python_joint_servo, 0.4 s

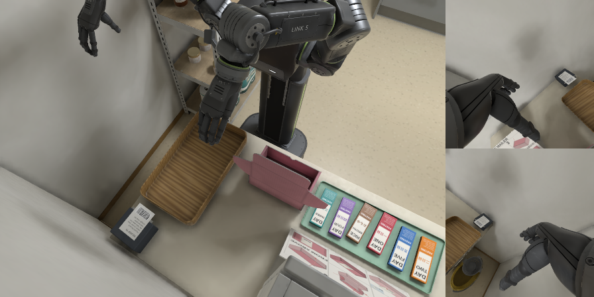R joints -10 138 39 84 123 -76 24, 492 -299 557, -1 0 -100, 100 0 -1, 81, tips 13 -10 103, 18 89 104, 3 90 105, -11 90 102, -24 88 86. L joints 156 13 -138 57 137 -77 26, 558 132 600, -1 0 -100, -100 0 1, 81, tips 13 10 103, 18 -89 104, 3 -90 105, -11 -90 102, -24 -88 86. Torso joints 774. Base. Camera 818 375 1162, -33 -31 -89, -56 82 -7
right.servo_j([-0.182, 2.410, 0.679, 1.467, 2.149, -1.331, 0.420])
right.gripper.move(0.081)
right.move_thumb(0.013, -0.010, 0.103)
right.move_index(0.018, 0.089, 0.104)
right.move_middle(0.003, 0.090, 0.105)
right.move_ring(-0.011, 0.090, 0.102)
right.move_little(-0.024, 0.088, 0.086)
left.servo_j([2.731, 0.220, -2.411, 0.995, 2.395, -1.348, 0.454])
left.gripper.move(0.081)
left.move_thumb(0.013, 0.010, 0.103)
left.move_index(0.018, -0.089, 0.104)
left.move_middle(0.003, -0.090, 0.105)
left.move_ring(-0.011, -0.090, 0.102)
left.move_little(-0.024, -0.088, 0.086)
torso.move(0.774)
base.move(0.000, 0.000, 0.000)

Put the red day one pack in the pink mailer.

right.servo_j([-0.176, 2.405, 0.678, 1.471, 2.148, -1.334, 0.419])
left.servo_j([2.737, 0.220, -2.410, 1.000, 2.396, -1.349, 0.458])
base.move(-0.080, 0.023, 0.142)
